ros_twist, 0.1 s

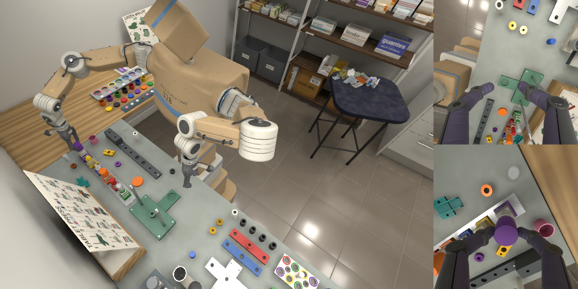R 465 -430 123, 0 0 -100, -59 -81 0, 32, tips 0 -24 146, 0 24 147. L 286 244 301, 1 0 -100, 93 36 1, 37, tips 0 27 146, 0 -27 147. Base. Camera 565 556 1081, -49 -35 -80, -62 78 4

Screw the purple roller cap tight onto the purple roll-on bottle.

right_twist: {linear: {x: 0.005, y: -0.004, z: -0.083}, angular: {x: 0.00, y: 0.00, z: 0.00}}
right_gripper: {position: 0.017}
right_thumb: {thumb_x: 0.000, thumb_y: 0.000, thumb_z: 0.000}
right_index: {index_x: 0.000, index_y: 0.000, index_z: 0.000}
left_twist: {linear: {x: 0.001, y: 0.003, z: -0.001}, angular: {x: 0.00, y: 0.00, z: 0.00}}
left_gripper: {position: 0.037}
left_thumb: {thumb_x: 0.000, thumb_y: 0.000, thumb_z: 0.000}
left_index: {index_x: 0.000, index_y: 0.000, index_z: 0.000}
cmd_vel: {linear: {x: 0.000, y: 0.000}, angular: {z: 0.00}}
